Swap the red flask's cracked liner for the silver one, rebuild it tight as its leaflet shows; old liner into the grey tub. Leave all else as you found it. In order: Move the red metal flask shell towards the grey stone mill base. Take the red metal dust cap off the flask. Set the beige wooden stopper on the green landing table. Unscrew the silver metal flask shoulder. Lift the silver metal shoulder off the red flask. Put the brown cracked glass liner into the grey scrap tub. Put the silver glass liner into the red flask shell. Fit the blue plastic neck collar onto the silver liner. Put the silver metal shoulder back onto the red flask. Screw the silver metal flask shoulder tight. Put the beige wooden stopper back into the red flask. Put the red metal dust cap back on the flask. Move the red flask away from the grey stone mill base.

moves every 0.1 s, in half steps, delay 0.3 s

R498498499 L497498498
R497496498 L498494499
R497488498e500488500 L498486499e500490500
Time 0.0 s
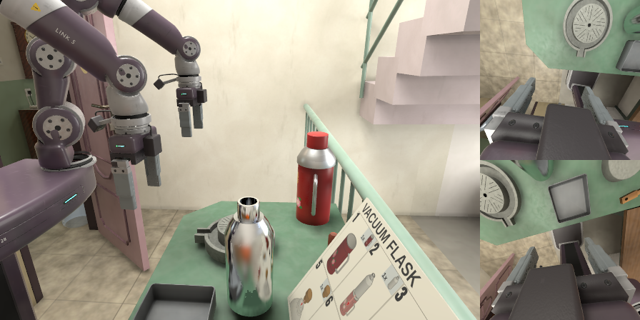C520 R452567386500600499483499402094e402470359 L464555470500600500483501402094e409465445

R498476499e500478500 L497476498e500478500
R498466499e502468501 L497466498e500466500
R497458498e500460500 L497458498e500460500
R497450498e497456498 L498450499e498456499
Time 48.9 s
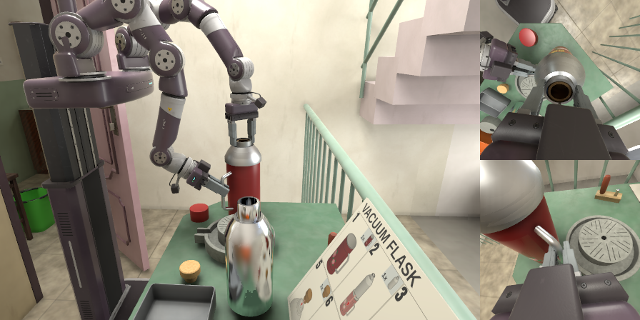C520 R488605469581558507509500400015e451503466 L502569486501600501587499549057e459464514

L499498502499524502500
L499498502499564502500
L497498500500590500500
L496498502500600500500
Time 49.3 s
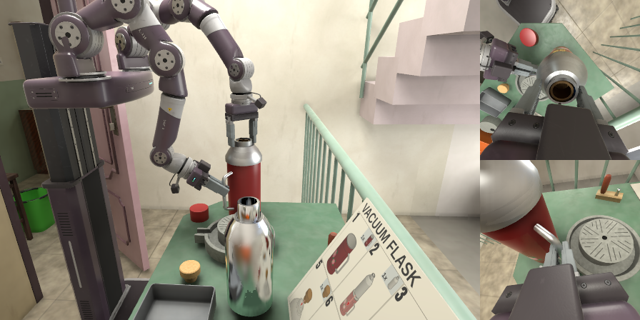C520 R488605469581558508509501400011e451503466 L501569486500600500587500550070e460464514

L498498503500600500500
L499498502499600502500
L499498502499600502500
L499500502500598500500
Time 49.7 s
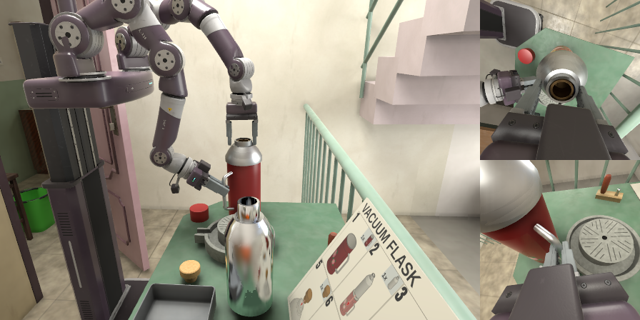C520 R488605469581558508509501400012e451503466 L501569486500600500600500492070e460464514

L499500502500598500500
L499498502499600502500
L499498502499600502500
L499498502499600502500
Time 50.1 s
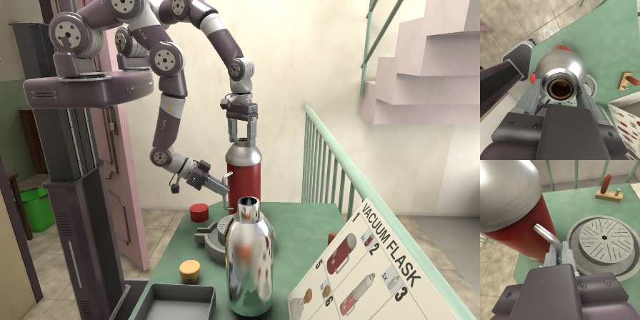C520 R488605469581558508509501400012e451503466 L501570486500600501566500425070e460464514

L497498500500600500500
L499498502498600499500
L499498502499600502500
L498498503499600502500
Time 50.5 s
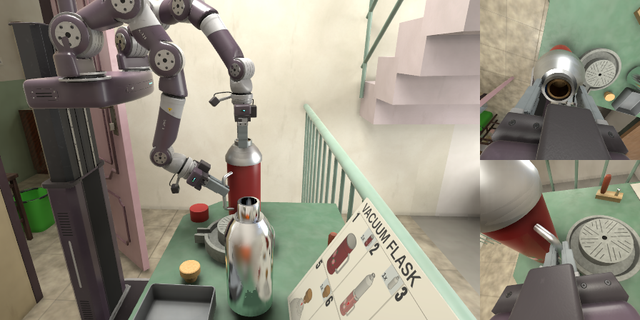C520 R488605469581558508509501400012e451503466 L501570486500600500496500400070e460465514

L499498502500600500500
L499498502500598500500
L497500500500598500500
L498500503499600502500
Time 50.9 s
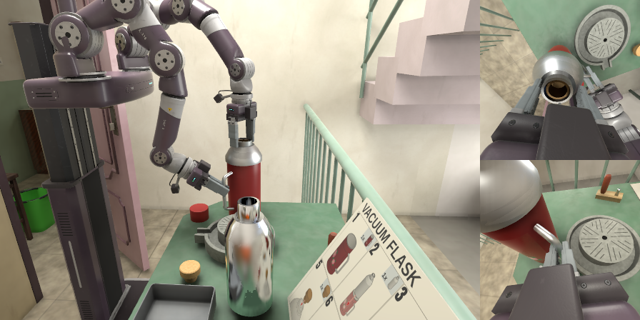C520 R488605469581558508509501400012e451503466 L501569486500600500428500431070e460465514

L498498503499600502500
L499498502498600499500
L497498500498576499500
L497498500500538500500
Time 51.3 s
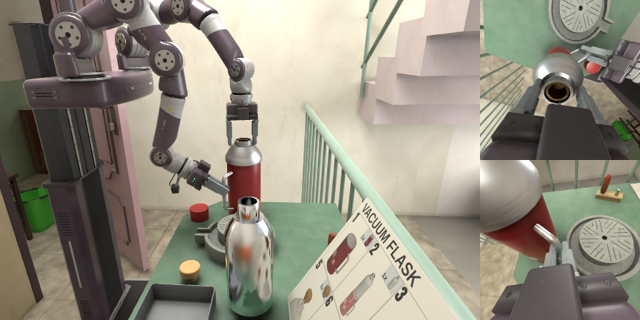C520 R488605469581558508509501400012e451503466 L501570486500600501400500498070e460465514

hold
hold
L499498502500498500460
L498498503500500500460
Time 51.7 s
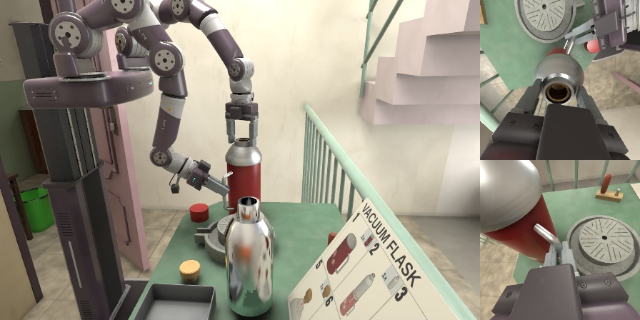C520 R488605469581558508509501400012e451503466 L501569486500600500414500551070e459465514

L498498503500500500460
L498498503500500500490
L498498503500476500490
L498498503500436500490
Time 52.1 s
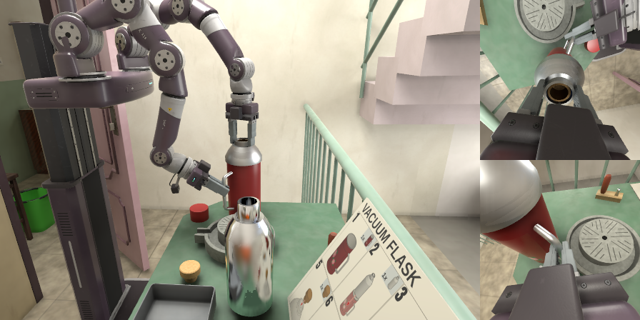C520 R488605469581558508509501400012e451503466 L501569485500600500414500551057e459465514

L496498502501408498500
L496498502501400498500
L496498502500400500500
L496498502500398500500
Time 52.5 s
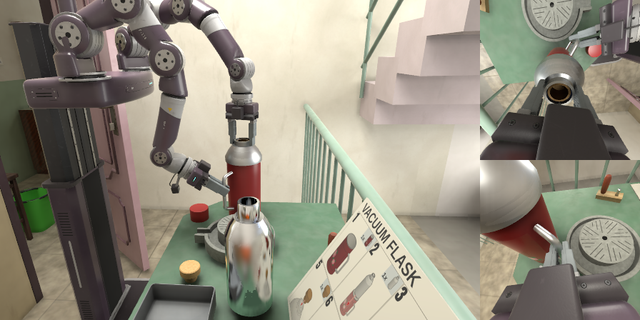C520 R488605469581558508509501400012e451503466 L502569485500600500405500530057e460465514

L496498502502400501500
L496498502502398501500
L494498501500396500500
L494498501500398500500
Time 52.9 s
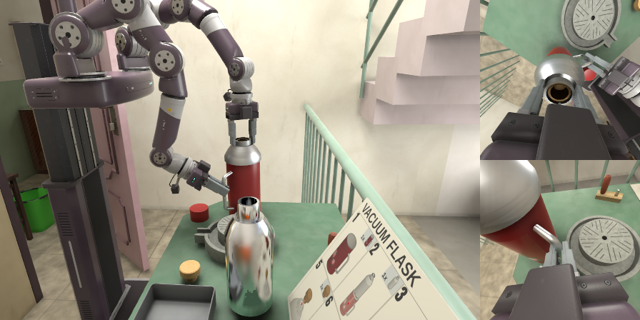C520 R488605469581558508509501400012e451504466 L502569486501600500411501455057e459464514

L494498501500400500500
L496500499500400500500
L494500498500398500500
L493498499500400500500
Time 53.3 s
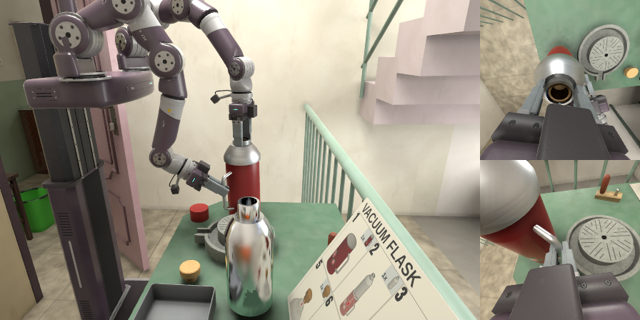C520 R488605469582557508508501400012e451504466 L502569486501600500468501405057e459464514

L493498499502400501500
L494498498500398503500
L494498498499398502500
L494498498499398502500
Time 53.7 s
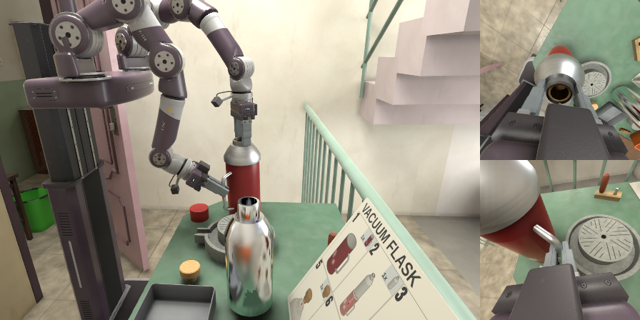C520 R488605469581557507507502400012e451504465 L502569486501600500543500410057e459464514

L494498498500400503500
L492498497500400503500
L494496498499422502500
L495494496497462500500
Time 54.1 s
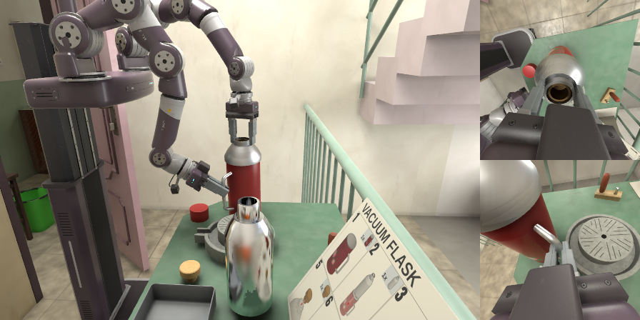C520 R488605469581558507508502400012e451504465 L502569486501600500594499467057e459464514

L497494498
hold
L498496499500502500500
hold
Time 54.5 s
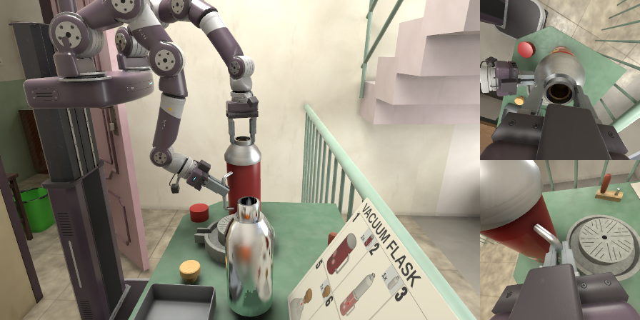C520 R488605469581558508509501400012e451503466 L502568486500600500598500521057e459463514

hold
L497480498
L497460498
L498442499
L499430502
L498420503
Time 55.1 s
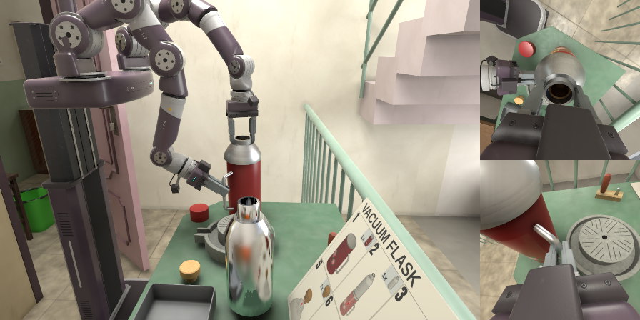C520 R488605469581559508508501400012e451503466 L501566486500600500598500521057e459462514

R498498499497500498525 L496416512502498501500
L482442547502494501500
L469476582500488500500
L462494602500484500500
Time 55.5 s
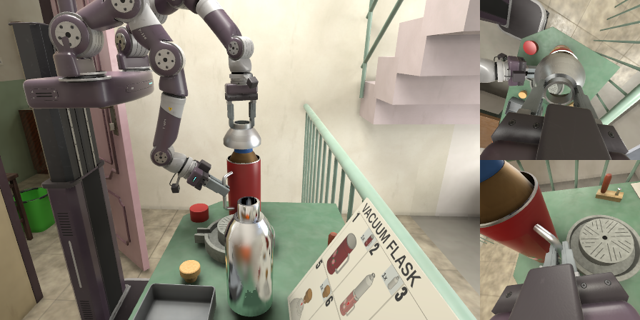C520 R488605469581559508509501400012e451503466 L501552486501600500598499521057e455452516

L459500605502482501500
R499498502 L459502605502480501500
L461502603502478501500
L461502603502476501500
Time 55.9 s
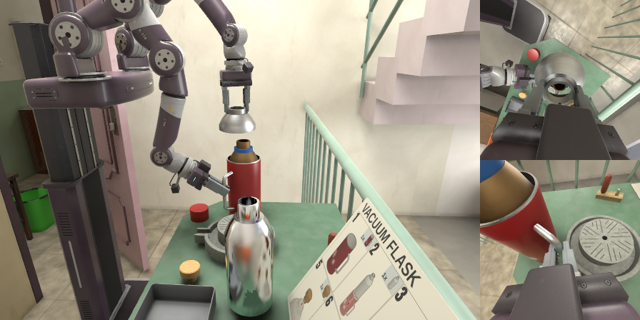C520 R488605469581559508509500400029e451503466 L496545501501600500596499529057e451441526

R494496501 L461502603502474501500
R477484497 L461500599502474501500
R455468496 L463500590502474501500
R442452493 L472500569503480500500
